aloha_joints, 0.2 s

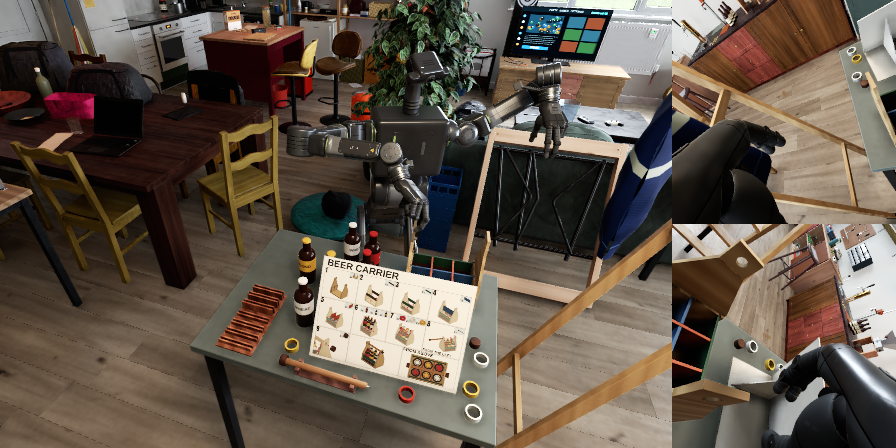R joints 111 40 -97 110 69 -58 24, 517 -87 289, 34 -18 -92, 65 75 10, 37, tips 15 21 124, 24 73 126, 6 73 126, -10 40 66, -21 40 59. L joints 18 119 22 113 114 -79 31, 337 357 459, 0 0 -100, -100 0 0, 96, tips 15 12 123, 24 -105 124, 6 -106 125, -10 -40 66, -21 -39 60. Torso joints 313. Base. Camera 1476 -379 993, -81 5 -59, 6 100 1
[0.307, 2.072, 0.384, 1.964, 1.996, -1.375, 0.538, 1.00, 0.015, 0.012, 0.123, 0.024, -0.105, 0.124, 0.006, -0.106, 0.125, -0.010, -0.040, 0.066, -0.021, -0.039, 0.060, 1.934, 0.698, -1.691, 1.921, 1.207, -1.017, 0.421, 0.38, 0.015, 0.021, 0.124, 0.024, 0.073, 0.126, 0.006, 0.073, 0.126, -0.010, 0.040, 0.066, -0.021, 0.040, 0.059, 0.313, 0.000, 0.000, 0.000]

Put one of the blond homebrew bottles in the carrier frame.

[0.308, 2.072, 0.383, 1.964, 1.995, -1.375, 0.538, 1.00, 0.015, 0.012, 0.123, 0.023, -0.106, 0.124, 0.006, -0.106, 0.125, -0.010, -0.041, 0.066, -0.021, -0.039, 0.059, 1.922, 0.828, -1.711, 1.949, 1.216, -1.023, 0.485, 0.38, 0.015, 0.021, 0.124, 0.024, 0.072, 0.126, 0.006, 0.073, 0.125, -0.010, 0.040, 0.066, -0.022, 0.040, 0.058, 0.313, 0.000, 0.000, 0.000]
